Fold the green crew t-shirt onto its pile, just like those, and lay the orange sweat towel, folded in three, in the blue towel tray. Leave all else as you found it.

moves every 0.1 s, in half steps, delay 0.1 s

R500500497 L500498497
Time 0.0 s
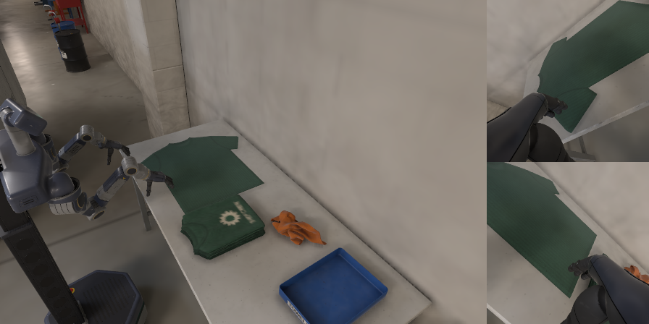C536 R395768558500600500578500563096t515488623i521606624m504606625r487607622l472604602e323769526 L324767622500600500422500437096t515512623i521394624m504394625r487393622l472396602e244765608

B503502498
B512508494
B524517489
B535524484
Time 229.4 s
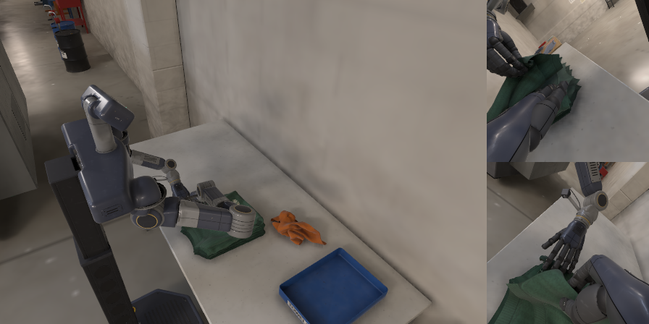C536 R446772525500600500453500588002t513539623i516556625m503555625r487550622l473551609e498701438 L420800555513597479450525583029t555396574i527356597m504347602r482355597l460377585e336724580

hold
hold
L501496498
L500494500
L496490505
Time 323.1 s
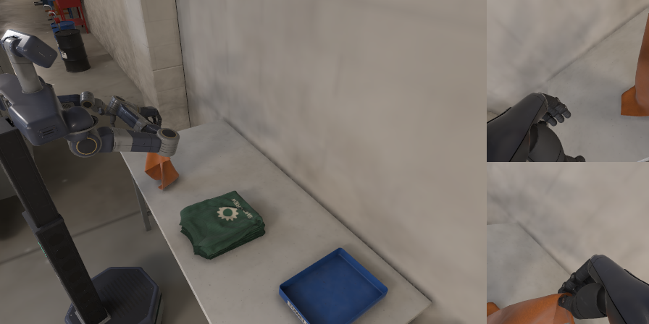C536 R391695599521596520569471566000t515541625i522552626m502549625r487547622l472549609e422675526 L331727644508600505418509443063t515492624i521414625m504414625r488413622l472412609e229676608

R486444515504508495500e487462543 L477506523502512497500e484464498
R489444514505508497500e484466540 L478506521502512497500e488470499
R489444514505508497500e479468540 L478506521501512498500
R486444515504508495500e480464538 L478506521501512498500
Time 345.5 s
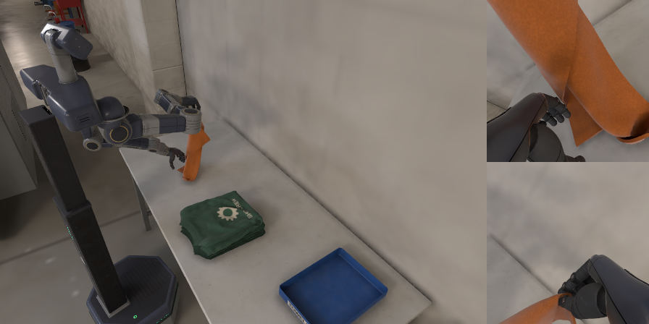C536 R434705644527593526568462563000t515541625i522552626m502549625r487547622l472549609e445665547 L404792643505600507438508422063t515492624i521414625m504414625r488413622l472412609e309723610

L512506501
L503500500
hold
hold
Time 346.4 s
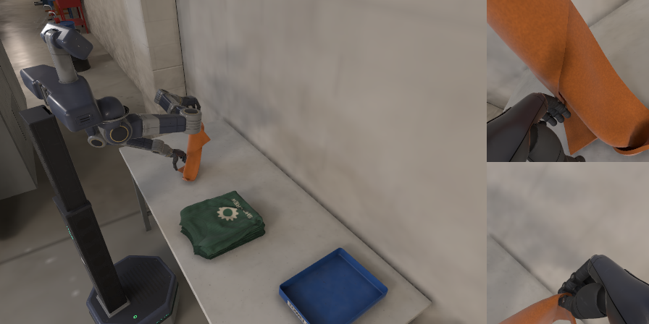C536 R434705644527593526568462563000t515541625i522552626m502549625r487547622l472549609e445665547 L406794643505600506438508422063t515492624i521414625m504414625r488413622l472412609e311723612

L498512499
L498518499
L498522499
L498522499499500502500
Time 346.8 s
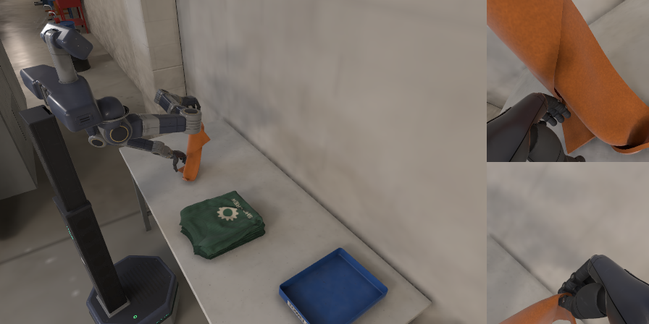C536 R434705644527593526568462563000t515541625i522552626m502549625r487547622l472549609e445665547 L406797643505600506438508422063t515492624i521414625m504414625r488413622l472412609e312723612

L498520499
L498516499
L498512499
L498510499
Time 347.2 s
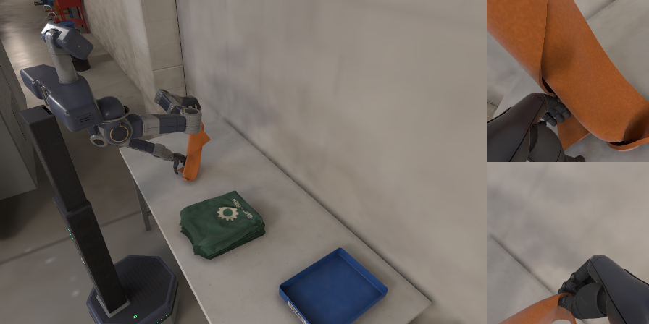C536 R434705644527593526568462563000t515541625i522552626m502549625r487547622l472549609e445665547 L406802643504600506438507422063t515492624i521414625m504414625r488413622l472412609e314722613

hold
hold
L497502498
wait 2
L497500498499500502500
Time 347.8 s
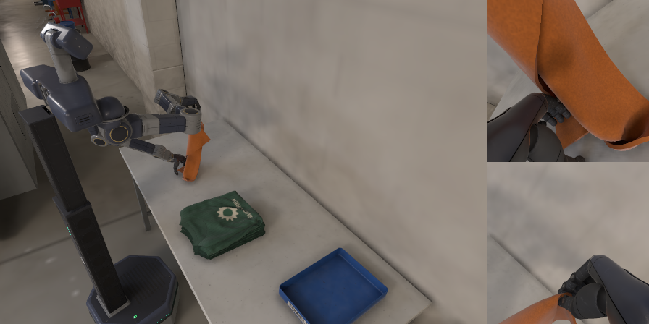C536 R434705644527593526568462563000t515541625i522552626m502549625r487547622l472549609e445665547 L406803643504600506438507422063t515492624i521414625m504414625r488413622l472412609e315722613

L498500499t501496500i500504500m500504500r500504500l500504500
L502500501t501492500i500505500m500502500r500507500l500506500
L502500504t501482499i500509500m500505500l500506500
L503500505501500498500t502471495i500514499m500508499r500505500l500504500
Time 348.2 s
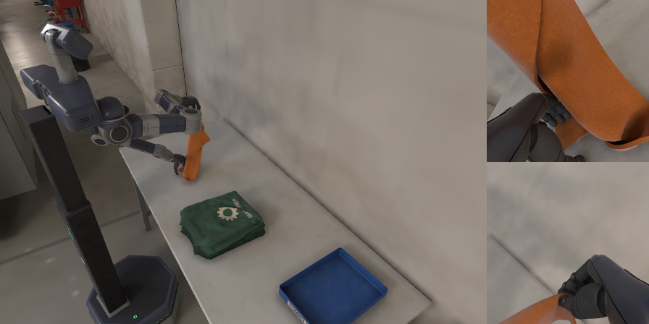C536 R434705644527593526568462563000t515541625i522552626m502549625r487547622l472549609e445665547 L406803644503600505438506422051t516485624i521420625m504417625r488419622l472418609e315722614

L505500507t502471493i500516498m500510498r500505500l500505500
L505498507502500497500t502476493i500517497m500512498r500509500l500508500
L503498505t500491497i500510498m500509499r500510500l500510500
L502498504503500500500t499498500i500506499m500507500r500510500l500509500
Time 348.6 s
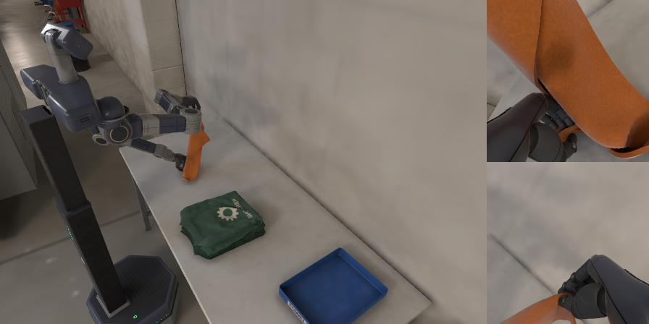C536 R434705644527593526568462563000t515541625i522552626m502549625r487547622l472549609e445665547 L408803645505600506438508422007t518456618i521437623m504429623r488426622l472425609e317721615

L502498504504500498500t499501502i500504500m500505501r500508500l500507500
L503500502m500504500l500505500
L502500501502500497500t500497500i500505499m500504500r500504500l500504500
L503498502502500497500t500494498i499507498m500505499r500504500l500505500e505496509
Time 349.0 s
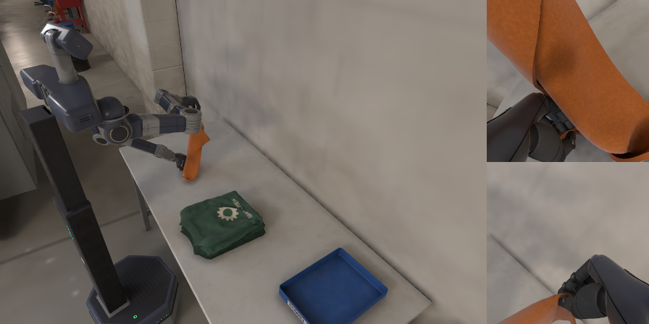C536 R434705644527593526568462563000t515541625i522552626m502549625r487547622l472549609e445665547 L409803646506600508438510422005t517457620i521439624m504436624r488436622l472434609e317721615

L502500504504500498500t501492497i499508498
L502500504505500497500t501486494i499511497m500506499r500503500
L502500501507500495500t502483493i500513496m500506499l501502500
L500500503508500493500t502481491i500514495m500507498r500503500l501502500
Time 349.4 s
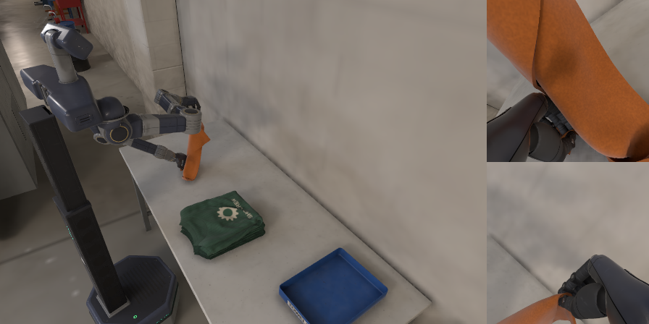C536 R434705644527593526568462563000t515541625i522552626m502549625r487547622l472549609e445665547 L410803648509599512439515422001t517456620i520440624m504440624r488440622l472438609e318721615

L500500503508500493500t502480490i500516494m501507497r500503500l500503500
L500500503507500495500t502480490i499517494m501508497r500503500l500503500
L502498501
L502498501t502479489i498518493m500508497r500502500l500502500
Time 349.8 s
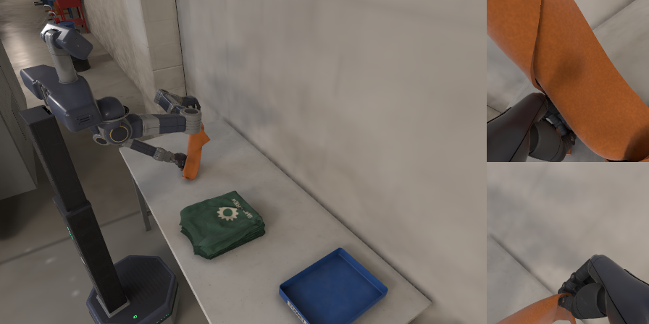C536 R434705644527593526568462563000t515541625i522552626m502549625r487547622l472549609e445665547 L410803649513598516439520423000t517455620i521440625m504441624r488443622l472441609e318721615

L500498503t502478489i499518493m500508497r500502500l500502500
hold
Li500519493m501509497r500502499
Lt502477488l500501500
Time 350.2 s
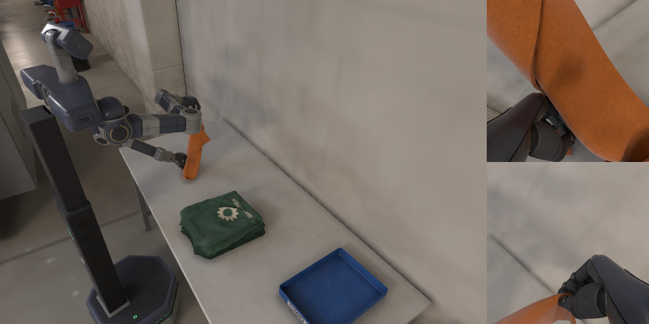C536 R434705644527593526568462563000t515541625i522552626m502549625r487547622l472549609e445665547 L410803649513598516439520423000t518455621i522441625m504442625r488446622l472444609e318721615

Li498520492l500502500
Lt502476487m500510496r500502500
Lt502475487
Li500520492
L498500499l500501500
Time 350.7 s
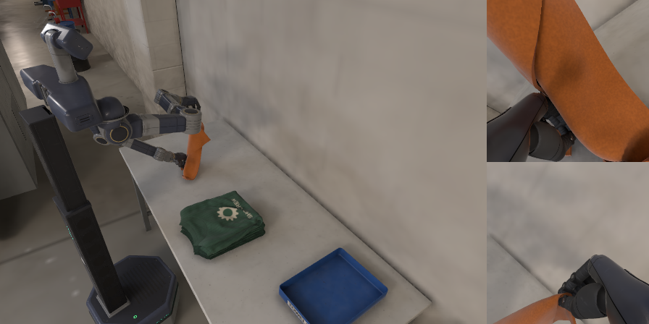C536 R434705644527593526568462563000t515541625i522552626m502549625r487547622l472549609e445665547 L411803649513598516439520423000t516455622i519441626m503442625r488448621l472446609e318721615

Li501521492
Li501521491m501510495
Lt503475486r500501500l500501500
Li498521491m502511496
Lt503483490m501504499
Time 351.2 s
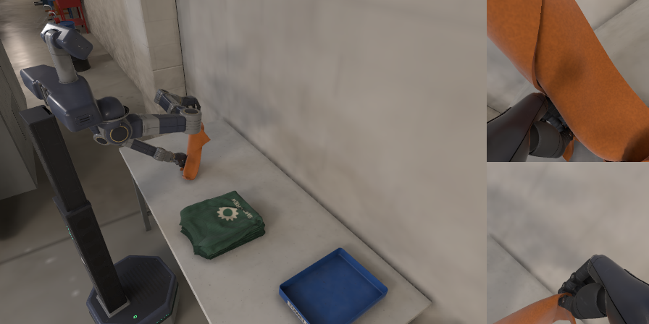C536 R434705644527593526568462563000t515541625i522552626m502549625r487547622l472549609e445665547 L410803649512598516439520423000t516447618i523446624m504449622r488449621l472447609e318721615

Li495515493
Lt502491495i495506497m500504498r500501500l500501500
hold
Li498508496
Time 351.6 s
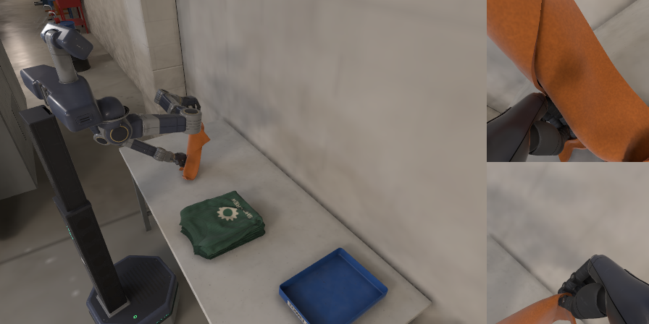C536 R434705644527593526568462563000t515541625i522552626m502549625r487547622l472549609e445665547 L411803649512598516439520423000t514439615i521453622m504450622r488450621l472448609e318721615

Li498510496r500501500
hold
Ll501501500
Lt506491495i500510495
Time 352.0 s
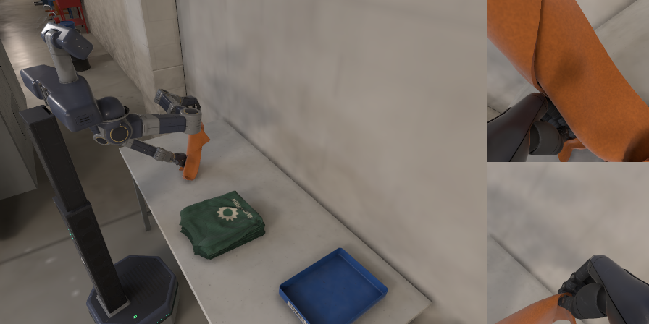C536 R434705644527593526568462563000t515541625i522552626m502549625r487547622l472549609e445665547 L411803649512598516439520423000t512440615i519454622m503449623r488451621l473449609e318721615

Lm502505498
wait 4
L498494499
L498490499
L498490499
hold
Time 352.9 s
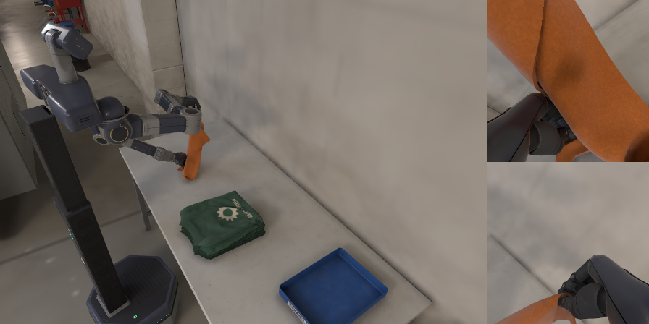C536 R434705644527593526568462563000t515541625i522552626m502549625r487547622l472549609e445665547 L411802649513598516439520423000t512440615i519454622m503449624r488451621l473449609e317721615

hold
L498496499499500502500
L497492500496500502500t506495498i500507497m501504498r499499500l499499500
L499490502495498503500t504508504i501499500m501499500r499496500l499495500
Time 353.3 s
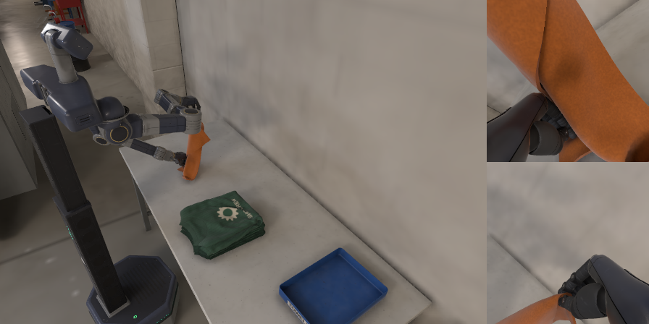C536 R434705644527593526568462563000t515541625i522552626m502549625r487547622l472549609e445665547 L411801649512598515439519423000t512440615i519454622m503449624r488451621l473449609e317721615

L499490502495498503500t503522509i501491503m501494502r500492500l500491500
L499490502493500505500t502526509i501487503m501491502r500492500l500493500
L498490503493500505500t502525509m501493502r500494500l500494500
L498492503493498505500t502527509i500487503m500491501r500494500l500494500
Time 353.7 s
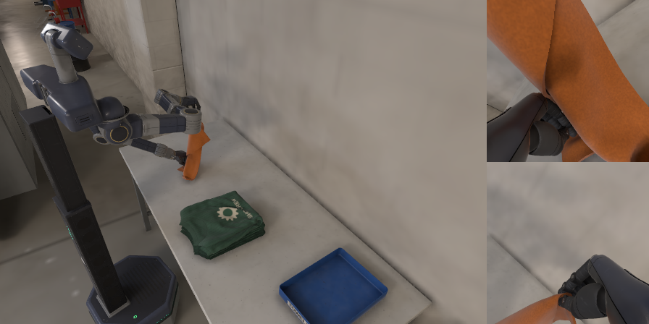C536 R434705644527593526568462563000t515541625i522552626m502549625r487547622l472549609e445665547 L410799650508599511439513422000t513441615i521451622m503448623r487443621l472441609e317721617

L498494503492498507500t502526510i500488504m500492502r500497500l500496500
L500496500492498507500t501530510i501484504m500489502r500495500l500495500
L500496500492498507500t502527510i500486504m500491503r500498500l500499500
L500498503492500507500t501531510i500479504m500488502r500491500l500491500
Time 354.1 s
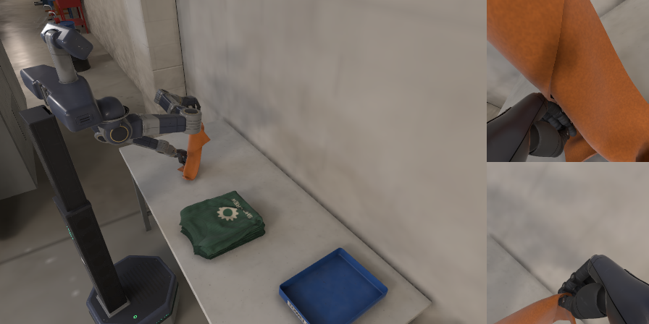C536 R434705644527593526568462563000t515541625i522552626m502549625r487547622l472549609e445665547 L410798650503600504440505420000t514441614i521451621m503446622r487437621l472435609e319719619

L502502501493500505500t500539510i501475504m499478503r500486500l500486501
L502502501496500502500i502470504m499474503l500486500
L500502503i501471505m501479503r500488500l501490500
L500504503t502521502i499487501m502490501l501494499
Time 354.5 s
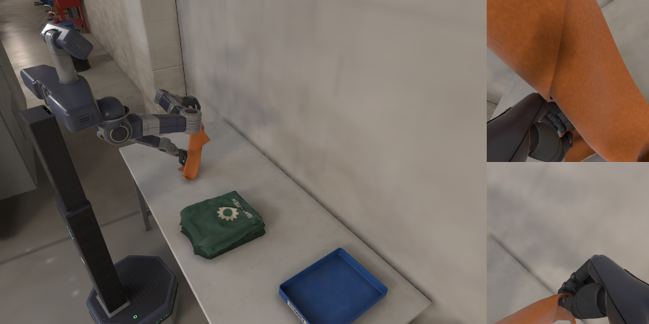C536 R434705644527593526568462563000t515541625i522552626m502549625r487547622l472549609e445665547 L411799651501600501440501420032t513473624i522427625m502425625r487424621l472421610e321718621

L500506500m501496500
L500504500
L500504500
L498504499
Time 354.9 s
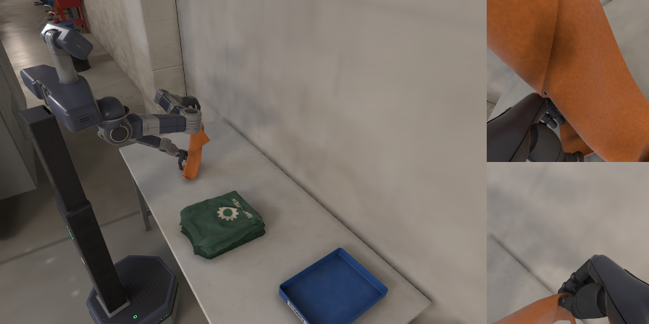C536 R434705644527593526568462563000t515541625i522552626m502549625r487547622l472549609e445665547 L411800651501600501440501420053t515487625i521419626m504419625r487418621l473416609e322718621

L498504499
L500504497499500502500
L500504497
L498504499
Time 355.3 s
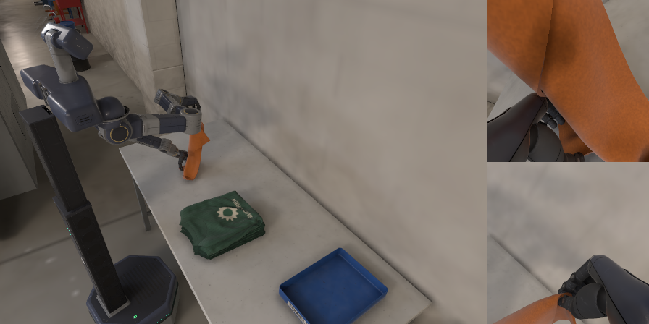C536 R434705644527593526568462563000t515541625i522552626m502549625r487547622l472549609e445665547 L411802651500600500440500420053t515487625i521419626m504418625r487418621l473416609e323718621

hold
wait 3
L498500499m501500500
L498502499501500498500t500497500i500503500m500503500r500503500l500503500
Lt500492499m500502499r500506500l500506500
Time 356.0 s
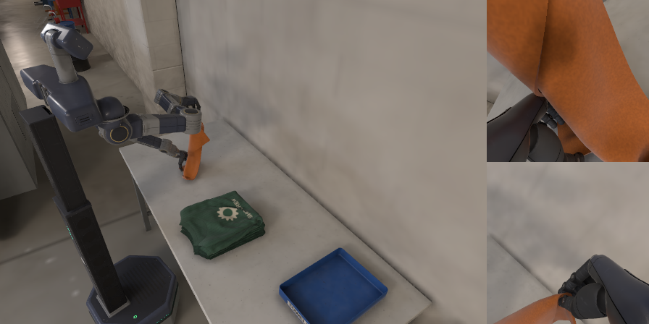C536 R434705644527593526568462563000t515541625i522552626m502549625r487547622l472549609e445665547 L411802652501600501440501420053t515487625i521420626m504419625r487419621l473417609e323718621

L500500500t501484498i500507499m500503499
L500500503t502474494i500513498m500506499r500505500l500504500
L502500504t503468490i499518496m500510498r500504500l500504500
Lt502475491i499516496m500511498r500506500l500506500
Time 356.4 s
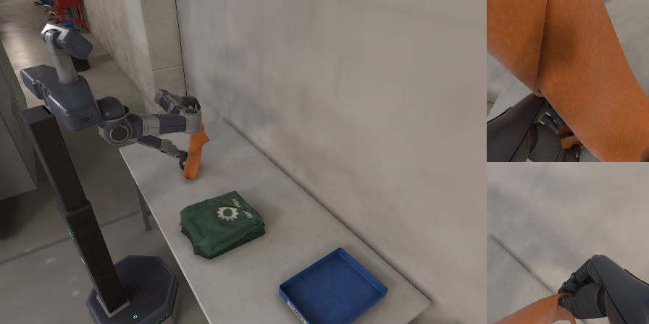C536 R434705644527593526568462563000t515541625i522552626m502549625r487547622l472549609e445665547 L411803652501600501440501420016t517461619i521433624m504426624r487425621l473423609e324717621

L502498501t501488496i500510498m500509499r500507500l500507500
L502498501t500497500r500507500l500507500
L502498501t499500502i500506500m500503501r500506500l500506500
L502498501t499501502m500502501r500505500l500505500
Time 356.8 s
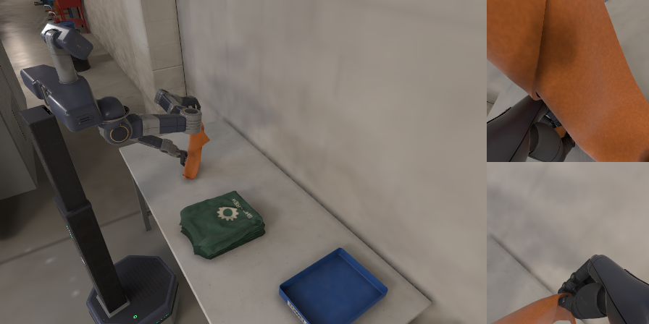C536 R434705644527593526568462563000t515541625i522552626m502549625r487547622l472549609e445665547 L412803653501600501440501420003t518454618i521437624m504434623r487433621l473431609e325717621

L500498503501500498500t499500501m500503501r500504500l500504500
L500498503i500506499m500503500r500504500l500504500
L500498503t500496499i500507499m500503500r500503500
L502498501t500492497i500508497m500504499r500503500l500502500
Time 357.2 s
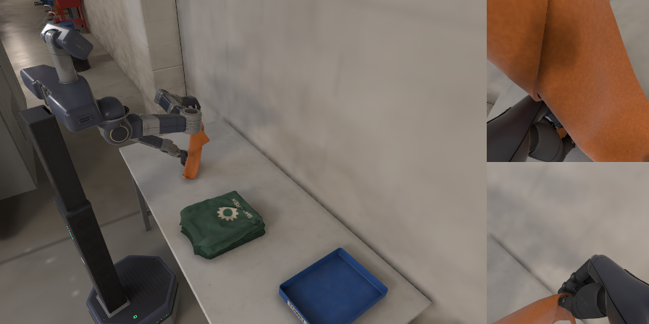C536 R434705644527593526568462563000t515541625i522552626m502549625r487547622l472549609e445665547 L413803654501600501440502420004t517456620i521438625m504437624r487438621l472437609e325717622

L502498501t501488495i500511496m500505498l500502500
L502498501503500500500t501483492i499513495m500506498r500502500l500502500
Lt501482491i499515495
L500500500t502480490i499516494m501505498
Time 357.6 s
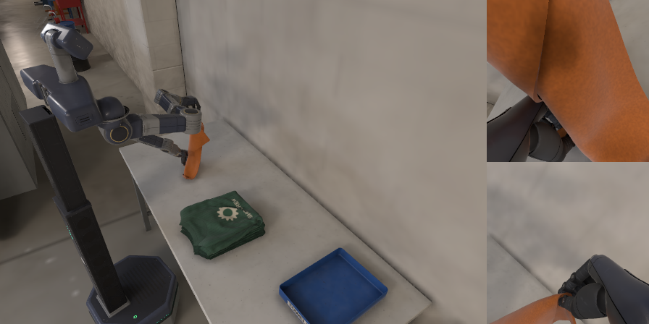C536 R434705644527593526568462563000t515541625i522552626m502549625r487547622l472549609e445665547 L413802654502600502440503420000t517455620i520438625m504440623r487441621l472439609e326717622

L499500502501500498500t502480490i500517494m501506498r500501500l500501500
L500498503r500502500
L500498500501500498500t502479489i499518493m500507498l500502500
Li499519493r500502500
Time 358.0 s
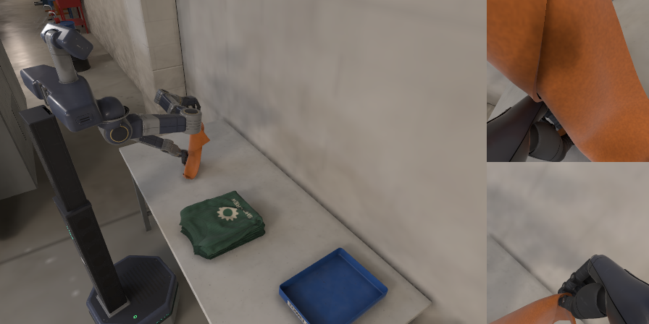C536 R434705644527593526568462563000t515541625i522552626m502549625r487547622l472549609e445665547 L414802655503600503440504420000t518454620i521438625m504441624r487443621l472440609e326716622

hold
Lt502479489m500507497l500501500
Lt501478489
Lr500501500l500501500
Li498520492m501507497
Lt501478488r500501500l500501500
L498494499i498521492m501508497
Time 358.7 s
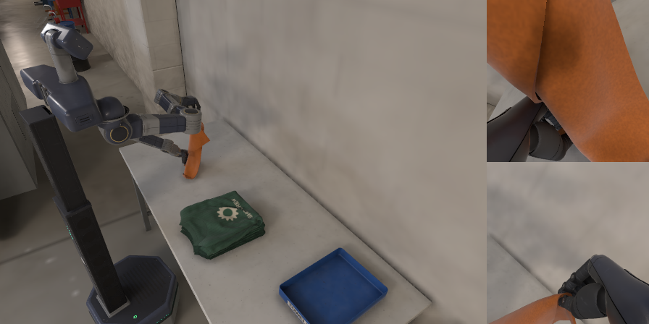C536 R434705644527593526568462563000t515541625i522552626m502549625r487547622l472549609e445665547 L414802655503600503440504420000t518454621i521438625m504442624r487445621l472443609e326716622

L498486499
L497482500500502500500
L494480501500504500500t502477488r500501500l500501500
L486480505500506500500
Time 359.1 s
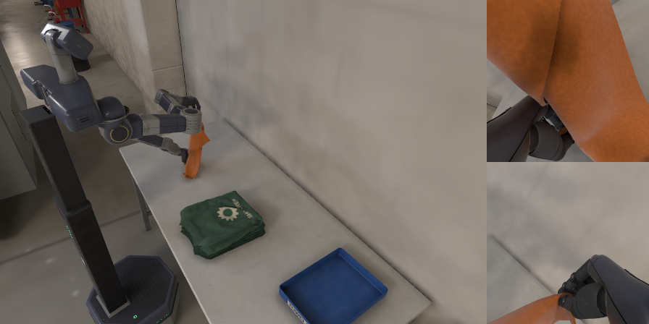C536 R434705644527593526568462563000t515541625i522552626m502549625r487547622l472549609e445665547 L413799656503600503438504422000t518454621i520438626m504442624r487446621l472444609e324717622

L479482507500508500500i499522492e473500509
L473484509500510500500
L470486512500510500500m500508497
L469488514500508500500t502477487r500501500
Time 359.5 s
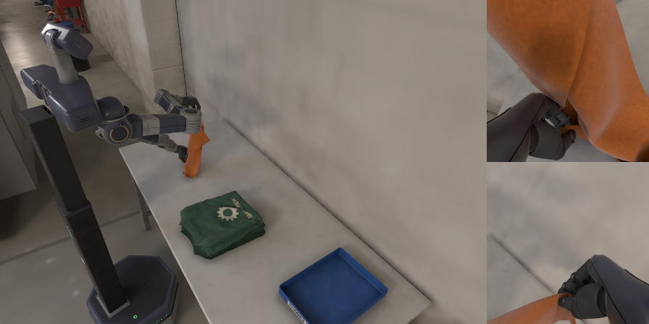C536 R434705644527593526568462563000t515541625i522552626m502549625r487547622l472549609e445665547 L408796658503600503433504426000t517454621i519438626m504443624r487446621l472444609e316718623

L470490515499508502500l501501500
L473492515499510502500t502476487i501523491m501508497
L475492516500510500500
L476492517500508500500
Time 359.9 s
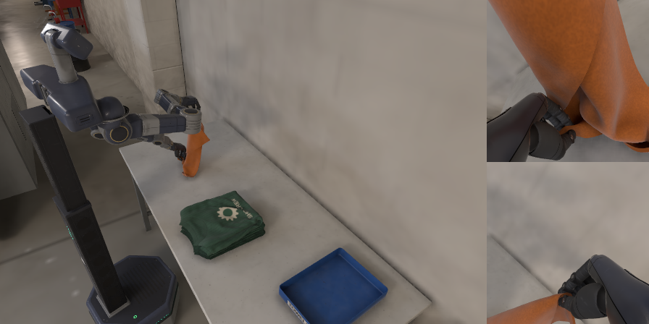C536 R434705644527593526568462563000t515541625i522552626m502549625r487547622l472549609e445665547 L402794662503600502428504431000t518454621i519438626m504443625r487447621l473445609e310718623

L476492517500508500500
L476492517500508500500r500501500e481488518
L476492517500508500500e481486521
L476494517500508500500e483486522
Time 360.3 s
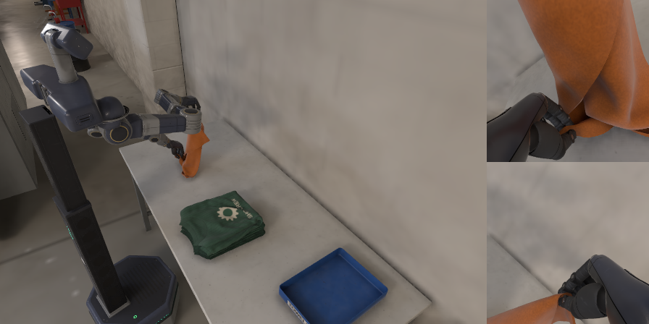C536 R434705644527593526568462563000t515541625i522552626m502549625r487547622l472549609e445665547 L397793666503600502424504436000t518453621i519438626m504443625r487448621l473445609e305716626

L476496517500508500500l500501500
L481496518500508500500
L482496516500508500500
L485496513500506500500
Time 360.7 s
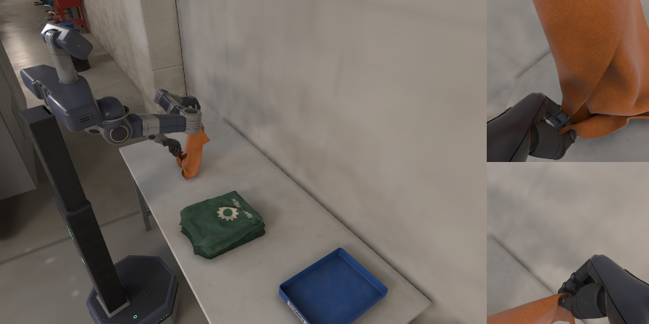C536 R434705644527593526568462563000t515541625i522552626m502549625r487547622l472549609e445665547 L393792670503600502420504440000t518453621i519438626m504443625r487448621l473446609e301713630

L488498509
L493498505500502500500
hold
hold
